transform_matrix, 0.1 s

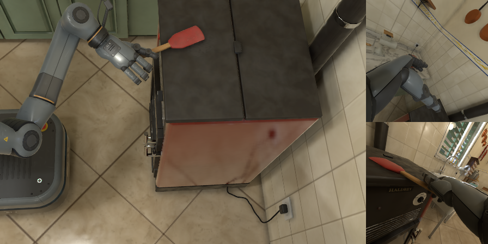R 554 40 903, 47 -11 -88, 57 -73 39, 0, tips 67 95 80, 27 77 103, 6 80 109, -15 75 104. L 432 330 1353, 95 -22 -24, -20 -97 11, 96, tips 17 13 122, 29 -106 124, 6 -107 125, -18 -107 121. Camera 528 -543 1997, 12 35 -93, 99 -7 10
right matrix: 0.679 0.566 0.468 0.554 0.680 -0.726 -0.108 0.040 0.279 0.391 -0.877 0.903; gripper: 0.000; thumb: 0.067 0.095 0.080; index: 0.027 0.077 0.103; middle: 0.006 0.080 0.109; ring: -0.015 0.075 0.104
left matrix: 0.256 -0.202 0.945 0.432 0.051 -0.974 -0.222 0.330 0.965 0.105 -0.239 1.353; gripper: 0.096; thumb: 0.017 0.013 0.122; index: 0.029 -0.106 0.124; middle: 0.006 -0.107 0.125; ring: -0.018 -0.107 0.121

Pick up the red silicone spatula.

right matrix: 0.698 0.519 0.493 0.557 0.633 -0.770 -0.085 0.039 0.335 0.371 -0.866 0.897; thumb: 0.066 0.096 0.079; index: 0.026 0.065 0.095; middle: 0.006 0.067 0.100; ring: -0.014 0.063 0.095
left matrix: 0.257 -0.202 0.945 0.432 0.051 -0.974 -0.222 0.330 0.965 0.106 -0.239 1.353
